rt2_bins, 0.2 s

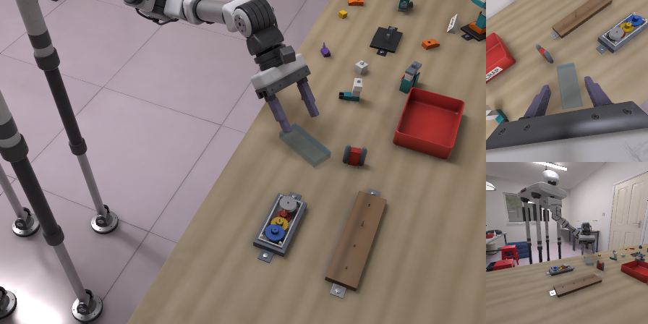R 739 -167 70, 43 -54 -73, -78 -63 1, 66. Camera 613 -969 835, 1 67 -75, 100 -1 1

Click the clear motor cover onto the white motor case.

0 132 124 118 127 128 126 111
